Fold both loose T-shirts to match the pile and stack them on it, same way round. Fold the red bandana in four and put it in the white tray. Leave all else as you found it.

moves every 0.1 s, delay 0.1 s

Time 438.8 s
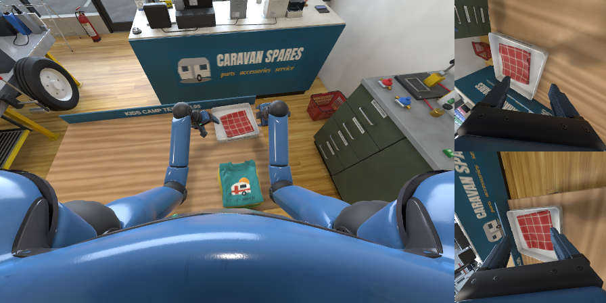C562 R544657391491581557514558420081e552643285 L477661380538584538412546486080e448644284 E500562

R507479488502501500500 L476482479504499504500
R507480488501501500506 L476482479503500504507
R506483489501501500500 L478484481503500503500
R506486491501501500500 L483487485502500503500
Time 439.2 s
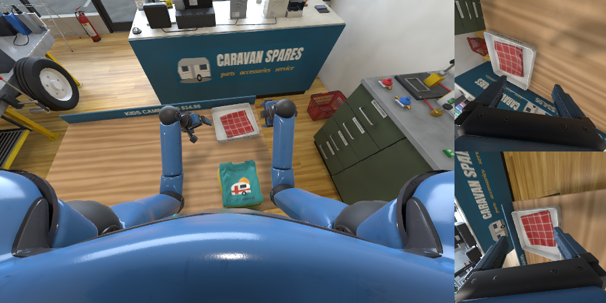C562 R548647385492580560512560421094e553644283 L465652369532584544410541487094e445647276 E500562

R504490493 L487491489501500502500
R503492496 L491493493501499501500
R501496498500501500500 L495497496
L499499499500500501500
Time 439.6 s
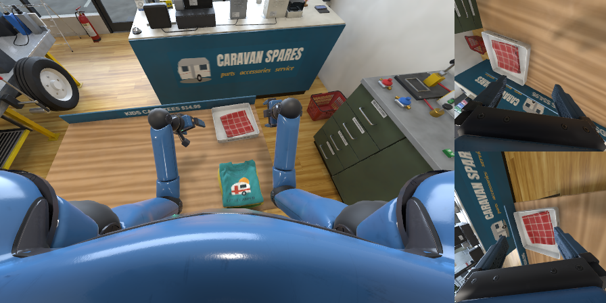C562 R549644382492579560512561421094e553644283 L460648365530583546409539488094e444647274 E500562

R500500500
hold
hold
hold
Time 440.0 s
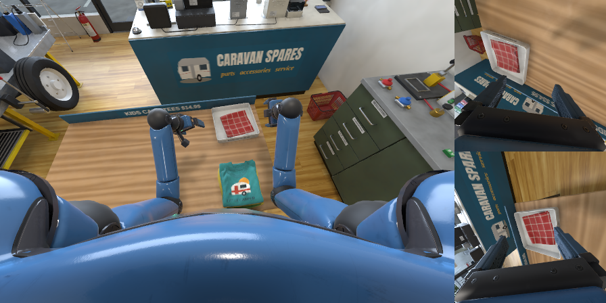C562 R549643382493579561511561422094e553644282 L460648365529584546409538488094e444647274 E500562

hold
hold
hold
hold
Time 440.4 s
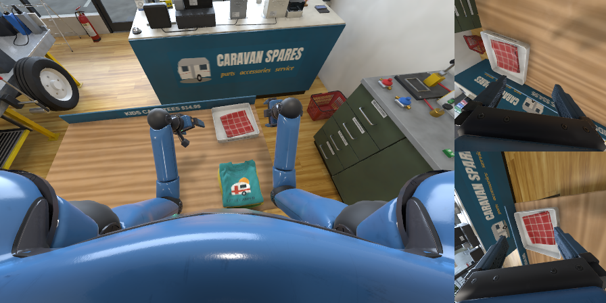C562 R549643382493579561511561422094e553644282 L460648365529584546409539488094e444647274 E500562

hold
hold
hold
hold
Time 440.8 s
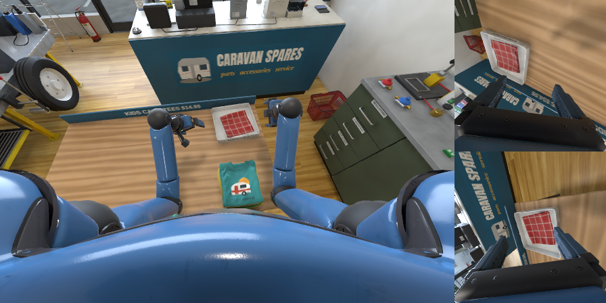C562 R549643382493579561511561422094e553644282 L460648365529584546409539488094e444647274 E500562

done
